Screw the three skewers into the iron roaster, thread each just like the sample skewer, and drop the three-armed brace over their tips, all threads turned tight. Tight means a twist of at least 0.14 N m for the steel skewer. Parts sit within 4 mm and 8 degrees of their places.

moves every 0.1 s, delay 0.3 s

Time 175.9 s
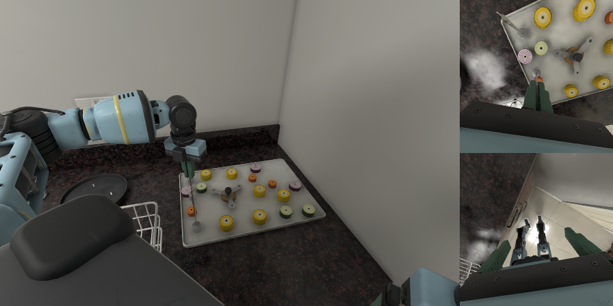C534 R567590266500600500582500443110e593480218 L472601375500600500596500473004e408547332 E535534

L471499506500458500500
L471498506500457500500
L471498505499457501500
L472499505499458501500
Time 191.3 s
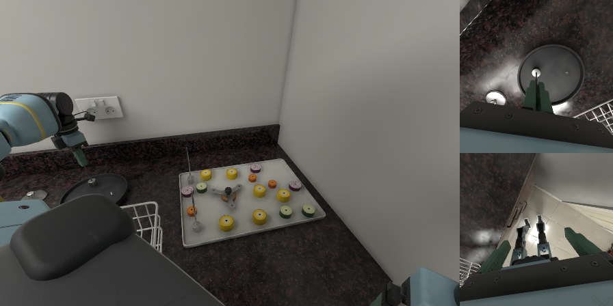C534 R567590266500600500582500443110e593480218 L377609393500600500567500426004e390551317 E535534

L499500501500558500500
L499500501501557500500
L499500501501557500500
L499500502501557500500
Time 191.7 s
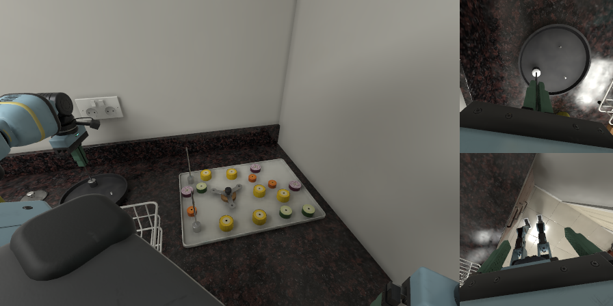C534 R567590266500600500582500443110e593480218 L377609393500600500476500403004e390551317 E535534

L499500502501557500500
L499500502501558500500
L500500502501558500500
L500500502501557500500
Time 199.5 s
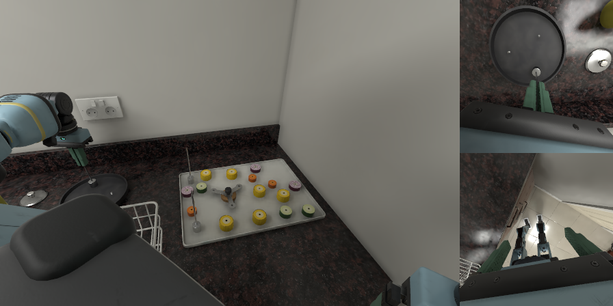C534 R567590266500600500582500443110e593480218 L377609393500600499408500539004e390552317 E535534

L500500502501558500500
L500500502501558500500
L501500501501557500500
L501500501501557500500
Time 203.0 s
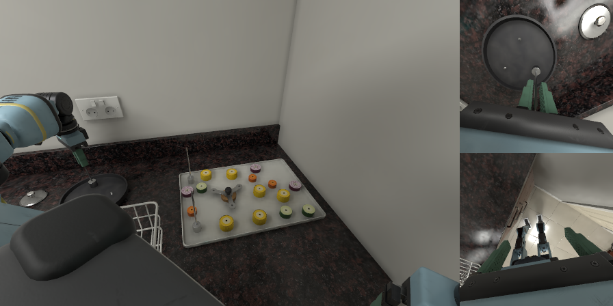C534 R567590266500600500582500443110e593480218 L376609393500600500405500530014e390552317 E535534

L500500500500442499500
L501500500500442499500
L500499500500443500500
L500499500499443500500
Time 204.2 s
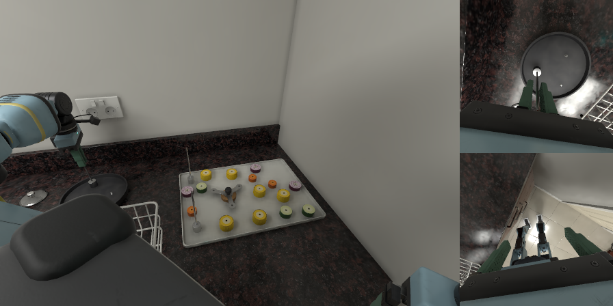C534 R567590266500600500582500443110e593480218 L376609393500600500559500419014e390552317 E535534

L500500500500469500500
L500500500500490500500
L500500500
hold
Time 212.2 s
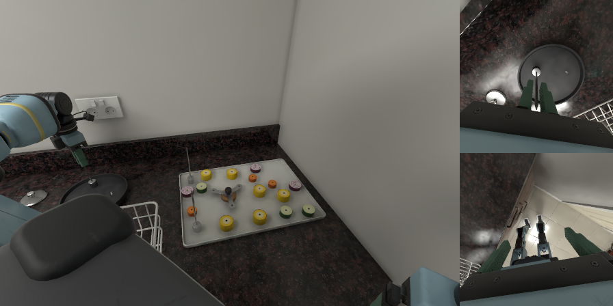C534 R567590266500600500582500443110e593480218 L376609393500600500592500461014e389552316 E535534

hold
L500500500500501500485
hold
hold
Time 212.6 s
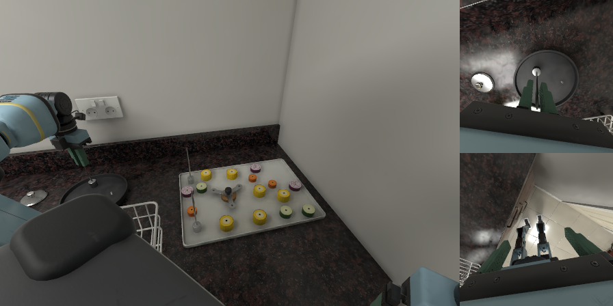C534 R567590266500600500582500443110e593480218 L376609393500600500598500478014e389552316 E535534

hold
hold
L500500500500515500500
L500500501500538500500
L500500501500552500500
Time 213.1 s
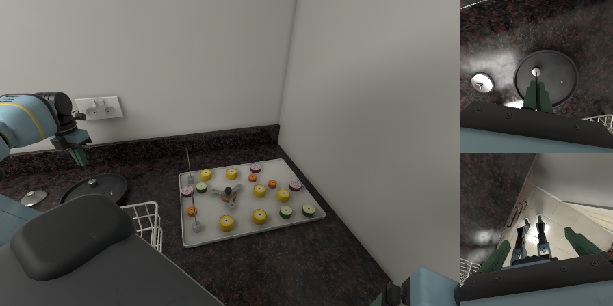C534 R567590266500600500582500443110e593480218 L376609393500600500597500474004e389552316 E535534

L500500500500555501500
L500500500500556501500
L500500500500557501500
L500500501500556501500
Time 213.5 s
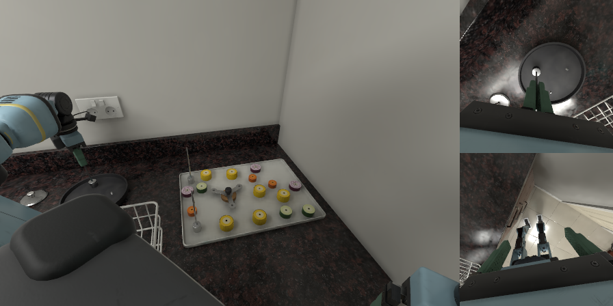C534 R567590266500600500582500443110e593480218 L377609393501600500552500415004e390552317 E535534

L500500501500557501500
L500500500501557501500
L500500500501556500500
L500500500501556500500
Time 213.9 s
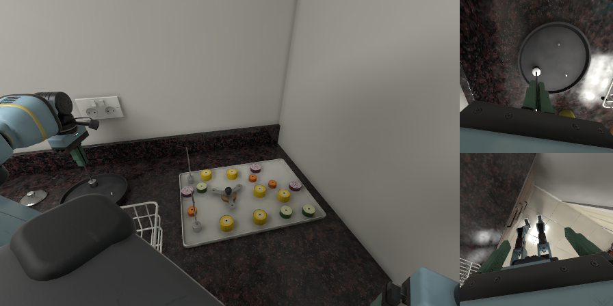C534 R567590266500600500582500443110e593480218 L376609393501600499469500405004e390553317 E535534

L500500501501557500500
L500500501501557500500
L500500500501556500500
L500500500501556500500
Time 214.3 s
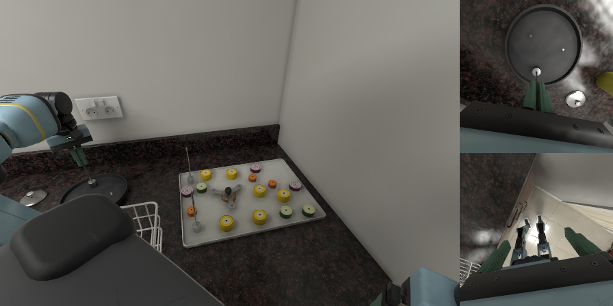C534 R567590266500600500582500443110e593480218 L376609392500600499413500451004e390553317 E535534

L500500500501556500500
L500500500501557500500
L500500500501557500500
L500500500501556500500
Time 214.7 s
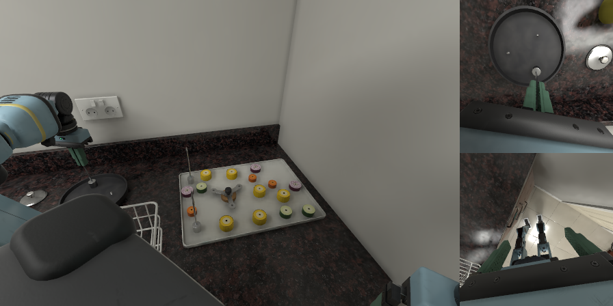C534 R567590266500600500582500443110e593480218 L376609392500600499406500533004e390553317 E535534

L500500500501556500500
L499500500500557500500
L499500500500557500500
L500500500501557500500
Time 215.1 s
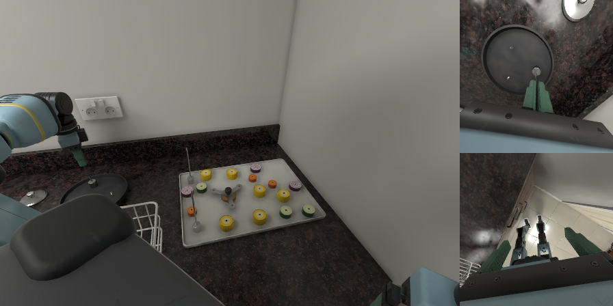C534 R567590266500600500582500443110e593480218 L377609393501600500473500596005e390552316 E535534

L500500500501557501500
L500500500501556501500
L500500500501556500500
L500500500500542500500
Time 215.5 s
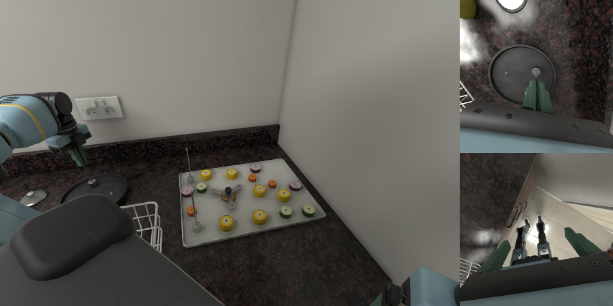C534 R567590266500600500582500443110e593480218 L376609392500600500556500583005e390552316 E535534

L499500501500519500500
hold
hold
L499500501500500500534
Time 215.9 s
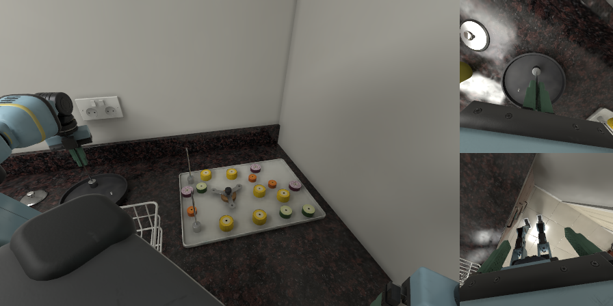C534 R567590266500600500582500443110e593480218 L377609393500600500588500548004e390553317 E535534

hold
hold
hold
L501500499
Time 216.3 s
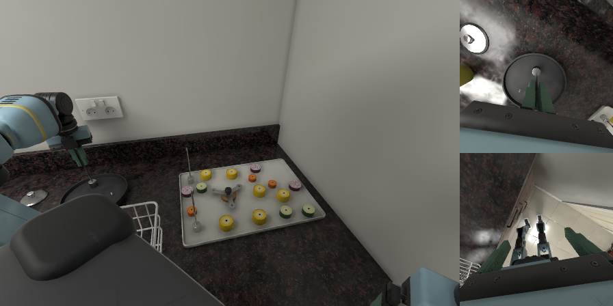C534 R567590266500600500582500443110e593480218 L376609393500600500588500548021e390553317 E535534

L501499500503496502500
L501500500507490505500e489456487
L501500499510487506500
L500500498512483508500
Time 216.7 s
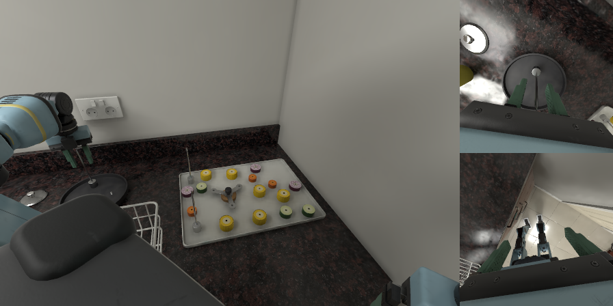C534 R567590266500600500582500443110e593480218 L376609393499600501587500550038e389550316 E535534

L500502498514478512500
L501504499513480511500
L501509499508486507500
L500520500504492504500
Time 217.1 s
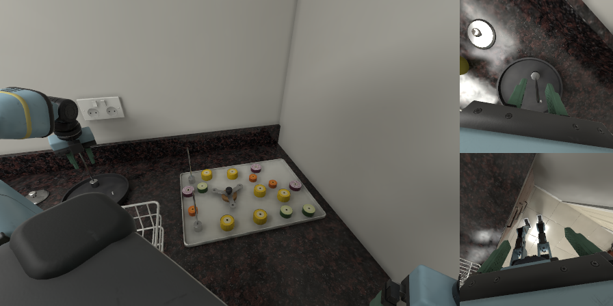C534 R567590266500600500582500443110e593481219 L377610393479596519568501573038e388531311 E535534

L500531501
L500537501
L500537500
L500530500
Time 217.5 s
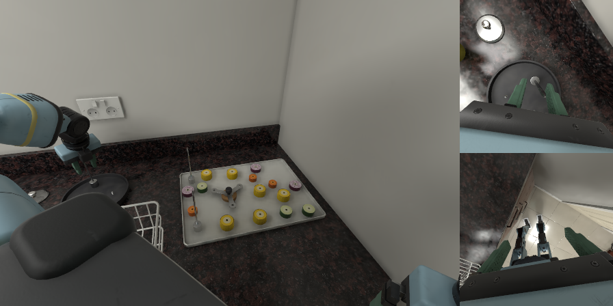C534 R567590266500600500582500443110e593481219 L377620393472594522561500579038e388532312 E535534

L500521500
L500512500
hold
hold
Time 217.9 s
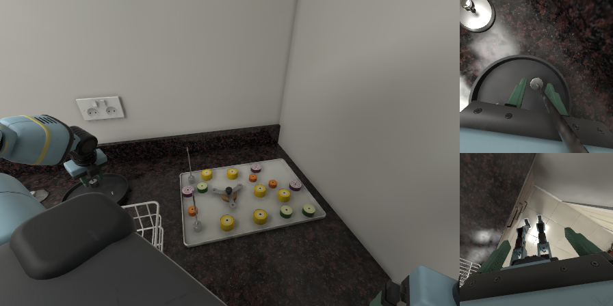C534 R567590266500600500582500443110e593481219 L377632393472594521561500579038e388542314 E535534

hold
L500500500
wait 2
L499500499500500500462
L498500498
hold
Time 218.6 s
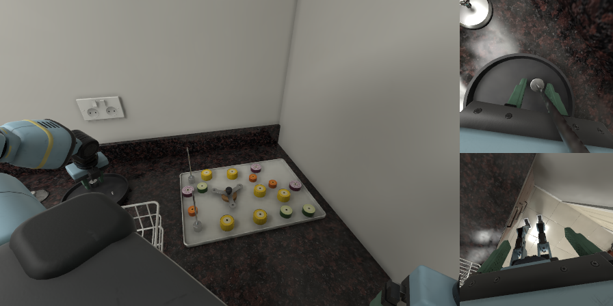C534 R567590266500600500582500443110e593481219 L377632393472594522561500579038e388543314 E535534

hold
hold
hold
hold
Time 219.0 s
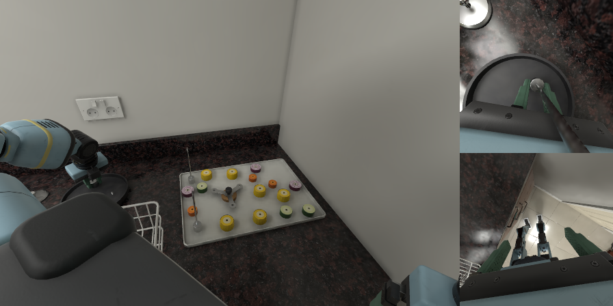C534 R567590266500600500582500443110e593481219 L377632393472594522561499579025e388542314 E535534

L498500498500506501500
L498500497500512501500
L498500497500514500500
L498500497499514500500
L498500497499514501500
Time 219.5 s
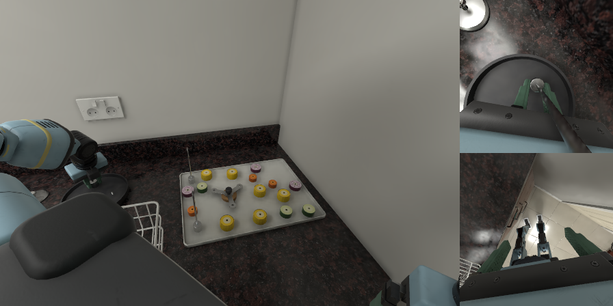C534 R567590266500600500582500443110e593481219 L377632393475593526570499572025e388540314 E535534

L498500497500515501500
L498500497500515501500
L498500497499514501500
L498500497499509501500
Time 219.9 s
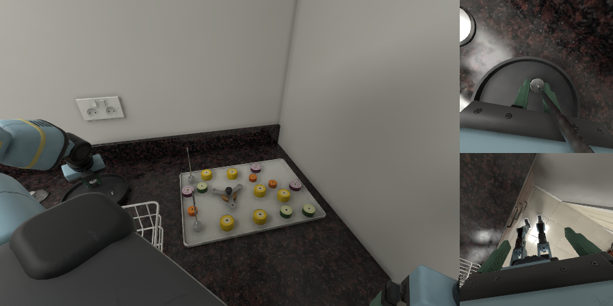C534 R567590266500600500582500443110e593481219 L377632393480593530582499558025e387537312 E535534

hold
hold
hold
hold
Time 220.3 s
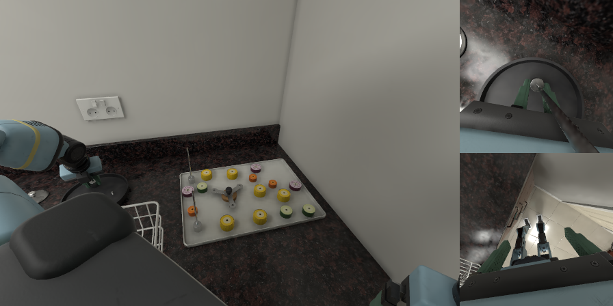C534 R567590266500600500582500443110e593481219 L377632393484593533588499547025e387536312 E535534

R500495499501500499500 L500500499500500500500
hold
R499498499
hold
R500496500501500500500 L500500500
hold
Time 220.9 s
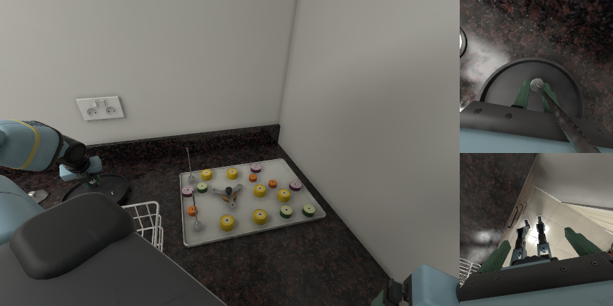C534 R567589266501600500582500443110e593480218 L377632393484593533588499547025e387536312 E535534

hold
hold
L500500500500500500513
R500500500
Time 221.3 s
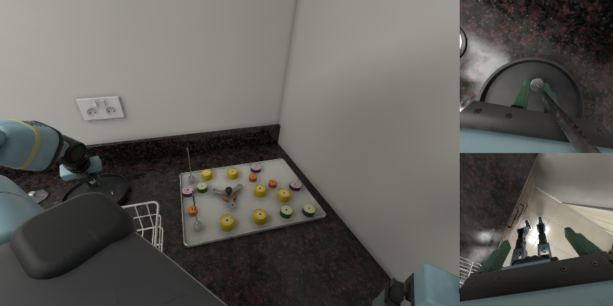C534 R567588266501600501582500443110e593479217 L377632393484593533588499547025e387536312 E535534

hold
hold
L500495500
L500480499500501500500
